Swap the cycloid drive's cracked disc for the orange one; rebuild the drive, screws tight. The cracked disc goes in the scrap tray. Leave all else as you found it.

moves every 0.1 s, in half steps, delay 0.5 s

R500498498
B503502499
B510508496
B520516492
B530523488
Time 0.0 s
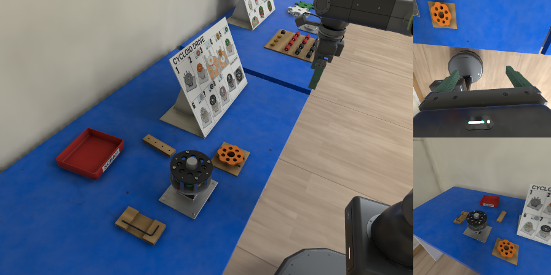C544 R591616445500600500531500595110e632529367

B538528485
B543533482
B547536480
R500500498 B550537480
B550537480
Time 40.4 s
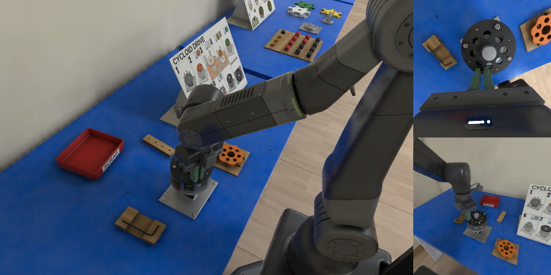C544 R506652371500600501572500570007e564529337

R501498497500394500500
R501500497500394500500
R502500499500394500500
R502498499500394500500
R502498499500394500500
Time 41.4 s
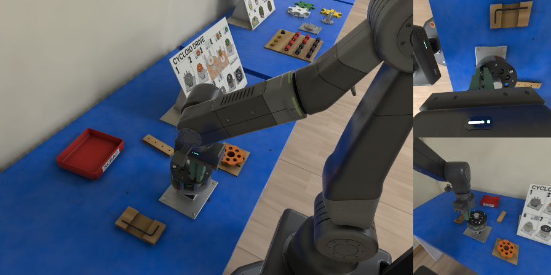C544 R506651370500600500405500532007e564528337

R502500499500470500500
hold
hold
R500498500
hold
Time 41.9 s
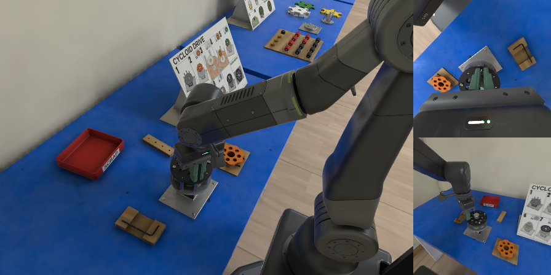C544 R506651370500600500416500446007e564528337

hold
R502502499
R502504499500500500510
R500502500500500500506
R500500500
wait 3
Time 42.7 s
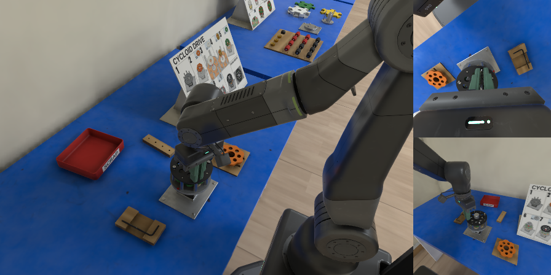C544 R506651370500600500421500439007e564528337

hold
R502492499500502500500
R502484499500510500500
R500482500500534500500
R500486500500560500500
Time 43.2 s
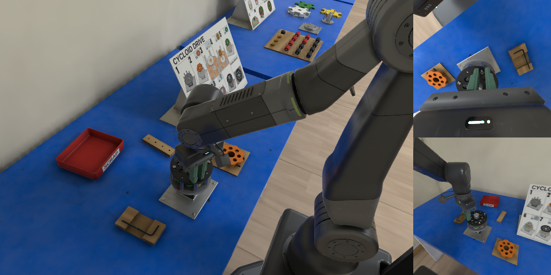C544 R506652370500600500421500439013e564529337

R502486499500584500500
R503484501500600500500
R504486505500606500500
R507492508500608500500
R509498510500608500500
R510500512500606500500
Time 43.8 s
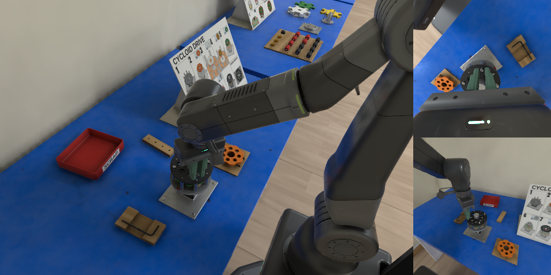C544 R506648370500600500408500461013e566528337

R510500513500606500500
R511498515500608500500
R511498515500608500500
R510500513500608500500
R510500513500608500500
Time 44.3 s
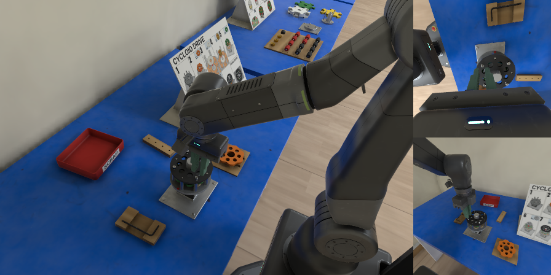C544 R507646372500600500418500557013e569528336

R510500513500606500500
R512500513500606500500
R512500513500608500500
R510498513500608500500
R510498513500608500500
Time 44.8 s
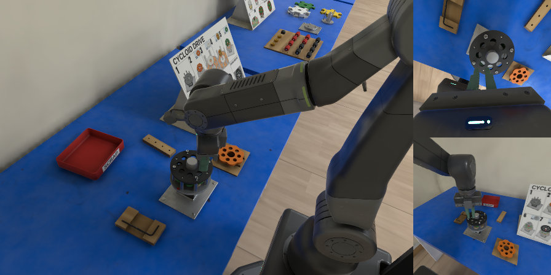C544 R510646376500600500507500600013e570528337

R510500513500608500500
R510500513500606500500
R510500513500606500500
R510500513500608500500
R508502512500608500500
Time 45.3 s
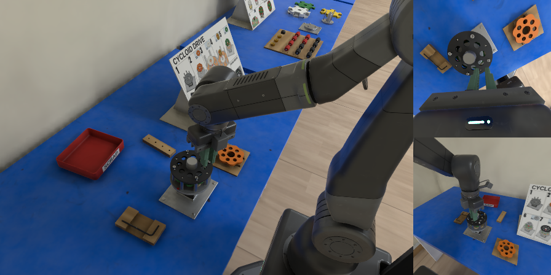C544 R513646380500600500589500546013e570528338

R507506508500608500500
R503512503500606500500
R502516499500602500500
R502514499500586500500
R502512499502566499500
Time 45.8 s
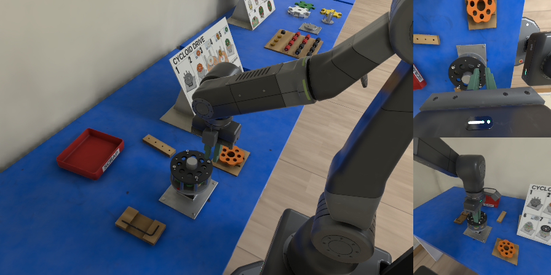C544 R516646384500600500585500447013e570528339

R500514500502538499500
R500518500501514502500
R500512500
hold
R501500497
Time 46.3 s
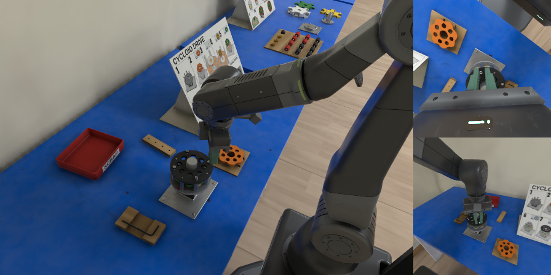C544 R517649385500600500505500400013e568528340

hold
hold
hold
R500500494
R495500489
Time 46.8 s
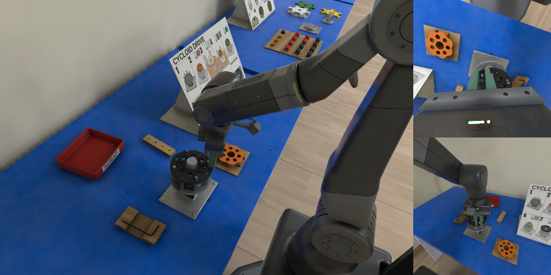C544 R516652385500600500487500401013e566528341

R479500494
R462500499500500500497
R468500510
R491500518
R523498512
R541498498
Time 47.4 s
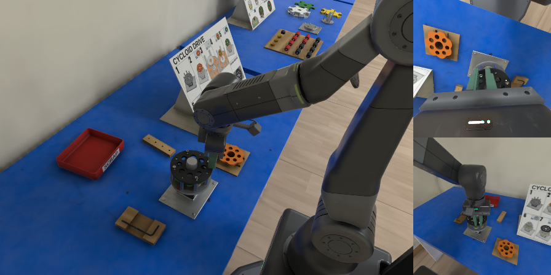C544 R516652384500600501487501401015e566528341

R534498487
R511498480
R477500486
R458500500
R460500513
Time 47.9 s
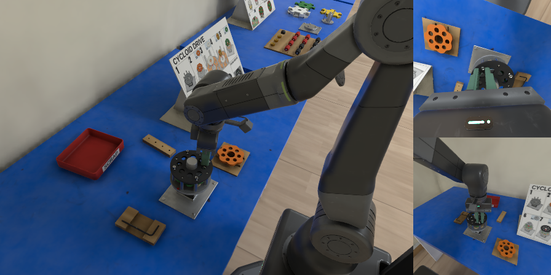C544 R513652386500600500487500401013e563529343

R488500516
R522500510
R543498497
R534498487
R509500481
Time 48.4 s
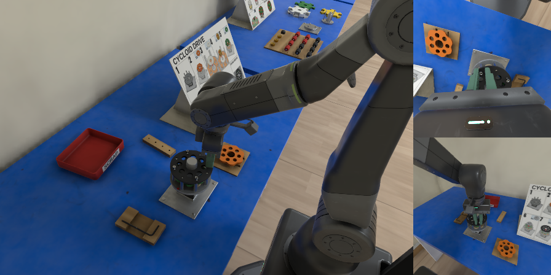C544 R514652385500600501487501401013e564529342

R477500486
R458500499
R459500511
R488500516
R523500512
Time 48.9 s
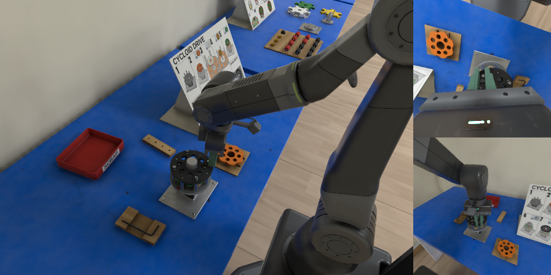C544 R517652385500600500487500401012e566528341

R543500497
R536498487
R509498481
R477500486
R458500499
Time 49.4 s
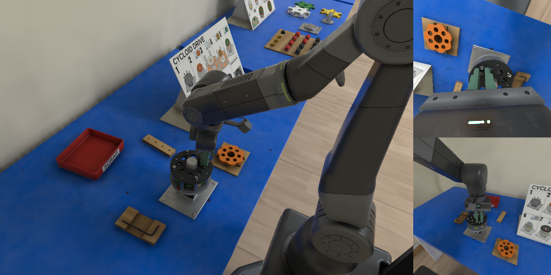C544 R511652386500600501487501401012e562529343

R459500511
R488502516
R522500510
R544498499
R536498487
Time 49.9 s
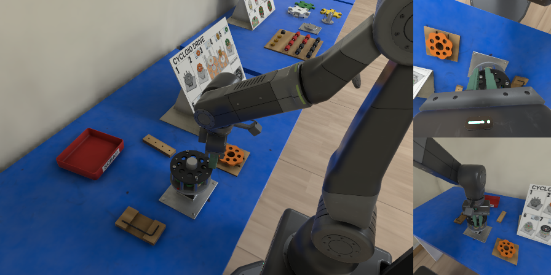C544 R517652384501600501487501401015e566528341

R509500481
R477500486
R458500499
R459500511
R486500517
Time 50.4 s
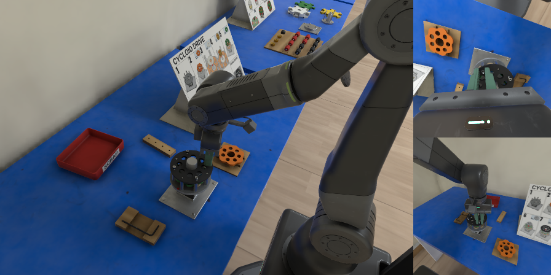C544 R515652386500600500488500401012e565529342

R520500510
R537498499
R532498494
R514500491
R502500493
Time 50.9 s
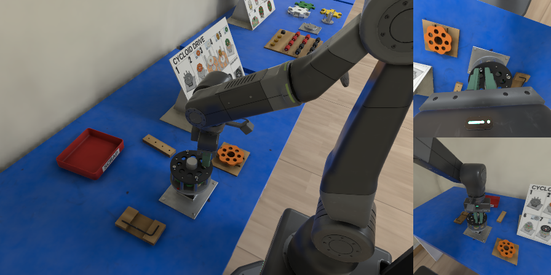C544 R512652385500600501487501401012e563529342

hold
hold
hold
hold
R492498500
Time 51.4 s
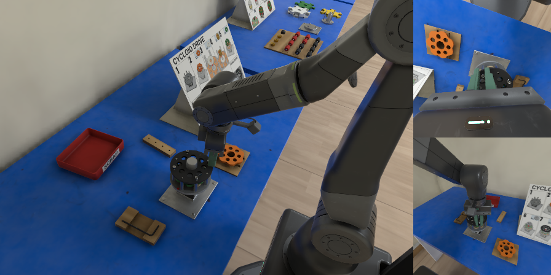C544 R517652385500600500487500401012e566528341

R485496500500500500488
R489496499
R496498501
hold
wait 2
R499500498498496501500
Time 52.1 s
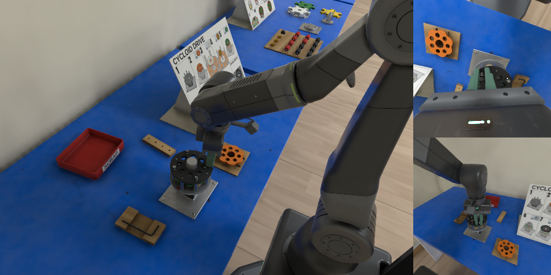C544 R515652385500600500487500401012e565529342

R499498498498478501500
R499498498500456500500
R501498497500428500500
R501498497500404500500
R501498497500394500500
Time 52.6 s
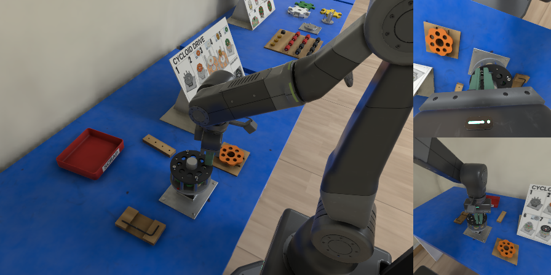C544 R514652385500600501487501401007e565529342

R501498496500392500500
R501498496500392500500
R501498496499394498500
R501498496497394499500
R501498496497392499500
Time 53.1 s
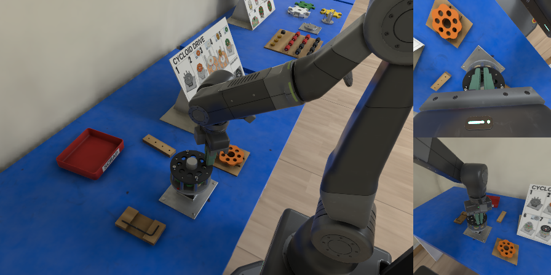C544 R514652385500600500540500408007e565529342

R501498496500392500500
R501498496500392500500
R501498496498392501500
R503496495497394499500
R503496497499394498500
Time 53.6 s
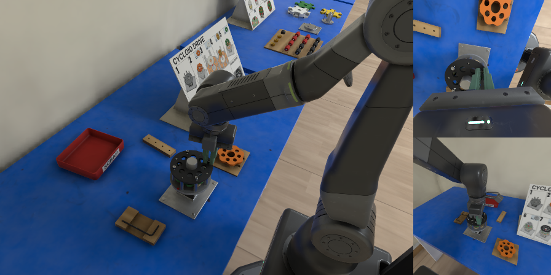C544 R514652386500600500599500486007e565529342

R503496497500392500500
R503496497500392500500
R501498497500392500500
R501500497499392498500
R501498497499394498500
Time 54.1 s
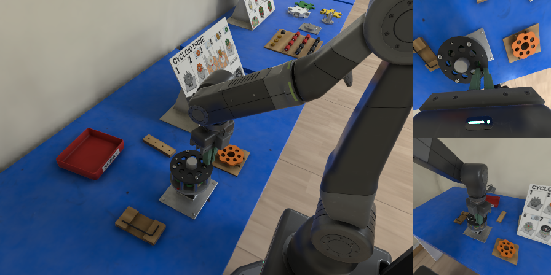C544 R514652385500600500564500577007e565529342

R501498497500394500500
R502498499500394500500
R502500499500394500500
R502500499500394500500
R502498499500394500500
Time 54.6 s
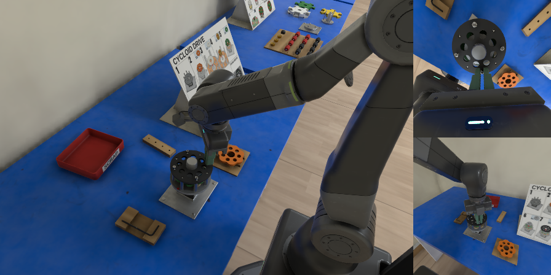C544 R514651385500600500466500594007e565529342

R502498499500398500500
R500498500500418500500
R500500500500442500500
R500500500500468500500
hold
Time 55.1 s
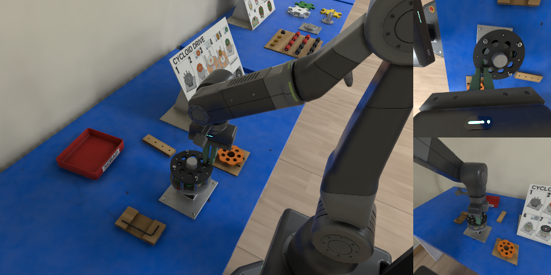C544 R514651385500600500402500521007e565529342

hold
R502502499
R501504497501500502510
R501502497501500502506
hold
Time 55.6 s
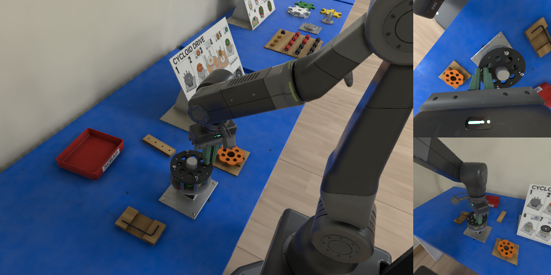C544 R514651385501600500410501456007e565529342

hold
hold
hold
hold
hold
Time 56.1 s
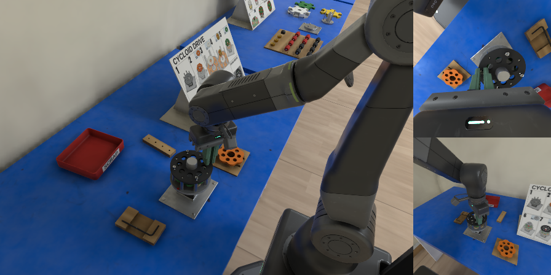C544 R514652385500600500411500455007e565529342

R500490500500506500500
R500482500500514500500
R500480500500540500500
R500480500500568500531
R497482499500590500500
R493486498500606500500
R488492495500612500500
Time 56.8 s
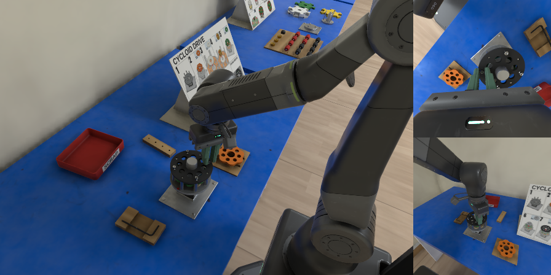C544 R514650385500600500409500458013e565529341

R486498494498612501500
R484500495498612501500
R484500495500612500500
R484500495500612500500
R484500495500612500500
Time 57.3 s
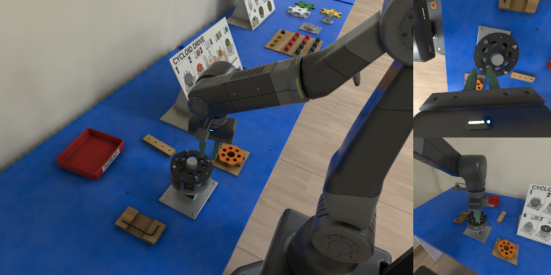C544 R513646385500600501406500535034e568528340

R484500495500612500500
R484498495500612500500
R484498495500612500500
R484500495501614502500
R486506496501614502500
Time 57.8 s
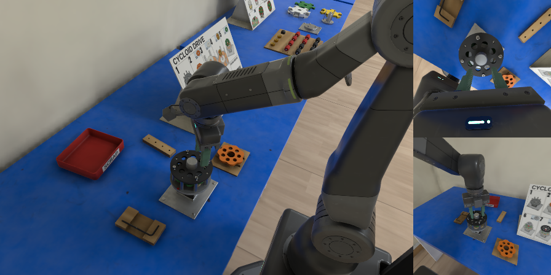C544 R508646383500600500486500599044e566528340

R491512497498610501500
R497516499498596501500
R500518500500578500500
R502518499500550500500
R502518499500522500460
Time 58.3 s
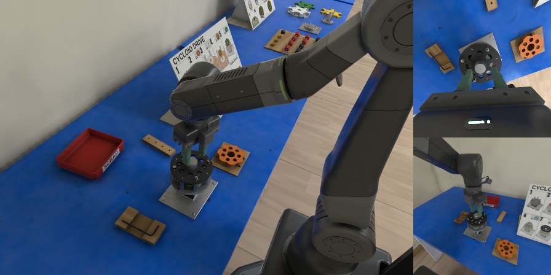C544 R503646382500600501581500559044e563529341

R502510499500508500460
R500502500501502502460
hold
R502500499500498500464
hold
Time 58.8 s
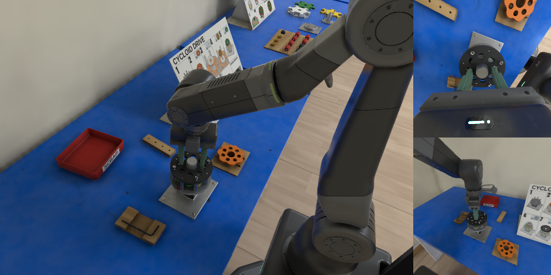C544 R503651382500600500600500492044e559530342

hold
hold
R501494497
R501490497
R500488500
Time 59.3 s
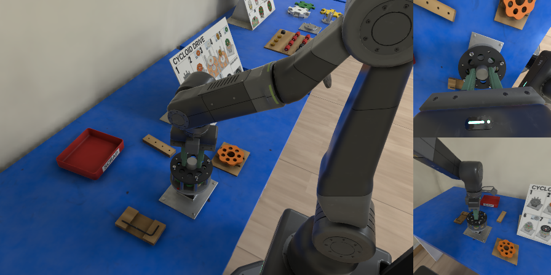C544 R503652382500600500600500490029e558530342

R500488500
hold
R502494499
hold
hold
hold
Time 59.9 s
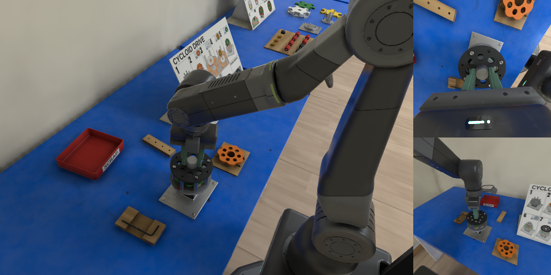C544 R503650382500600500600500491029e559530342

R502494499
R502486499
R500478500
R500470500
R502462499
R500456500
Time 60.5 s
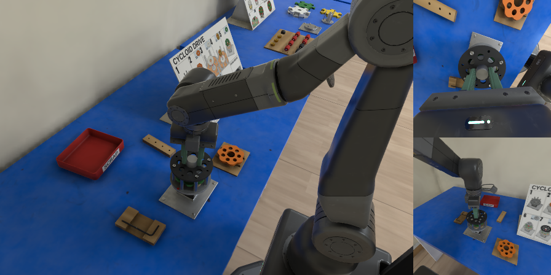C544 R503649382500600500600500491029e560530342

R494456502
R483460505
R468474510
R451488517
R436498524
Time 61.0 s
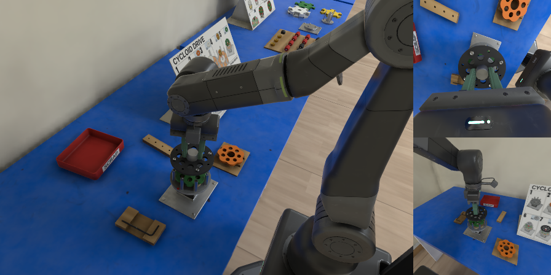C544 R503642382500600500600500491029e564529340

R429500526
R426500525
R426502525
R427508527
R431516526
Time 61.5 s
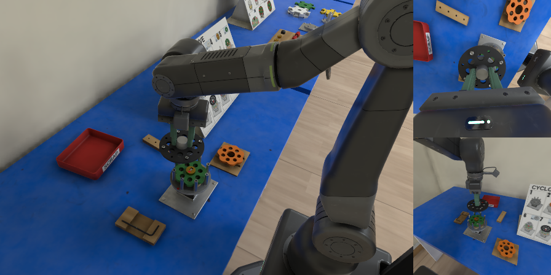C544 R494635385500600500600500490029e562529341

R444532522
R457548516
R474562510
R489572504
R498576501
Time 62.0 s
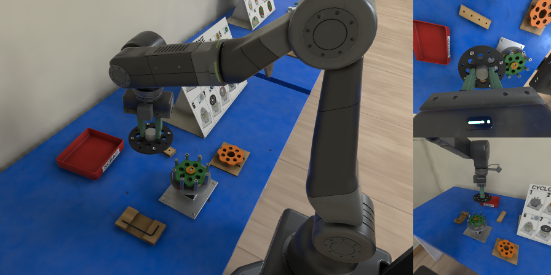C544 R473637392501600500600499491029e544535347

R502574499
R504564499
R502552499
R502538499
R502526499
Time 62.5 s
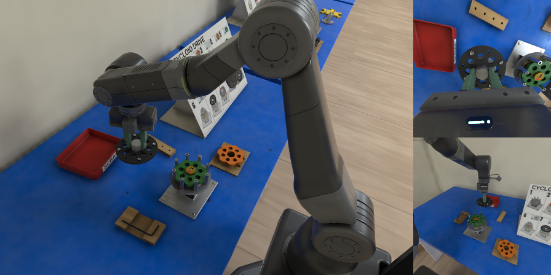C544 R464654396500600500600500491029e530544353

R502518499
R502514499
hold
hold
R502498499
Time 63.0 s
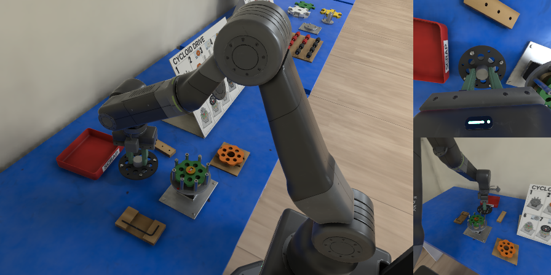C544 R464669396500600500600500491029e522550356

hold
R502500499500500500515
hold
hold
hold
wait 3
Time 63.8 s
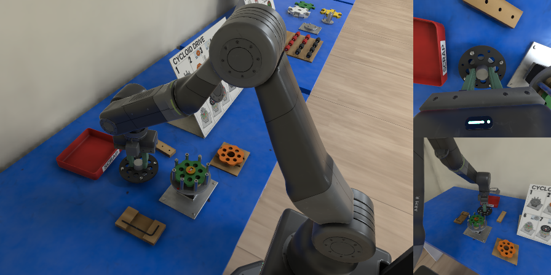C544 R464672396500600500600500491029e520551356

hold
R502488499
R502474499
R502450499
R504430499
R513418494
R528418489500500500540
R551434482500500500540
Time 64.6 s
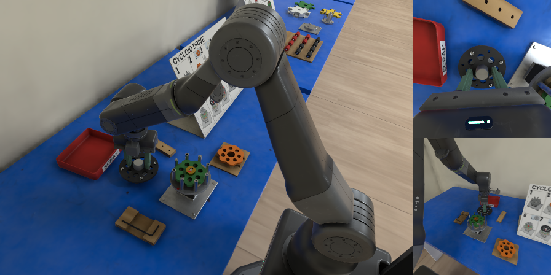C544 R464671396500600500600500491044e521551356

R572456475500500500540
R585478469500500500540
R590492466500500500523
R592498465
R589498468
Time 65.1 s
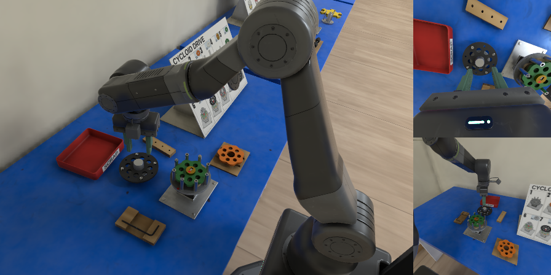C544 R467653394500600500600500491044e531543352

R576502474
R559508480
R534516487
R513520494
R503514497
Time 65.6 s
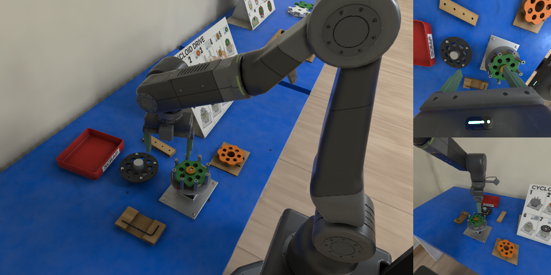C544 R489647386499600500600501491097e551533345

hold
hold
hold
hold
hold
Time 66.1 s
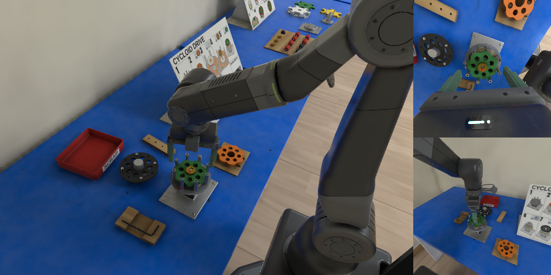C544 R502650382499600500600501491097e559530342

hold
R502508499
R502520499
R500532500
R500538500
R502532499
R502520499
R502510499
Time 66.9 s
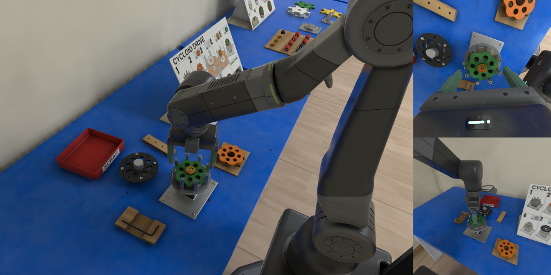C544 R502652382500600500600500491097e558530342

hold
hold
R502498499500502500460
R500498500500502500460
R500498500500500500460
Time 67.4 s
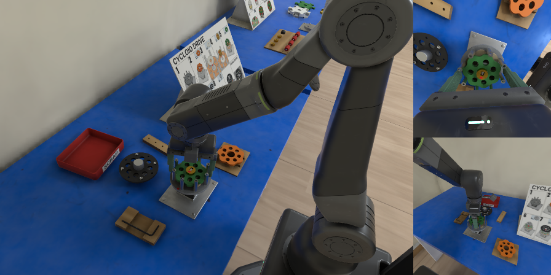C544 R502660382500600500600500491097e552532345

R502500499500498500460
R502500499500500500490
R502500499500500500490
R502500499500500500490
hold
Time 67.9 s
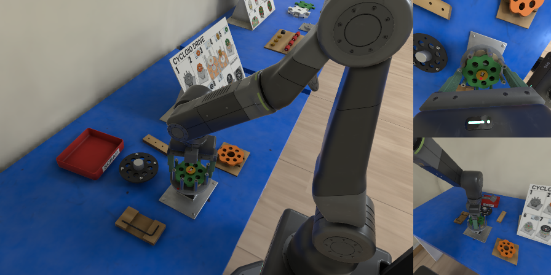C544 R502660382500600500599500490094e552532345

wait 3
R502488499
R502474499
R500456500
R501446497
R503448484
R504458467
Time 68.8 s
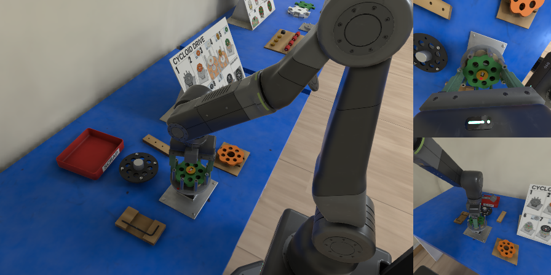C544 R502660382500600500599500490088e552532345

R506476439
R509492415
R513500400
R513502393
R512506391
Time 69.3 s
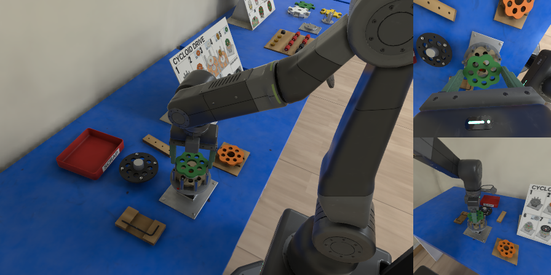C544 R503649381500600500600500490088e560530341

R511514396
R510536411
R508562431
R504586459
R501600483
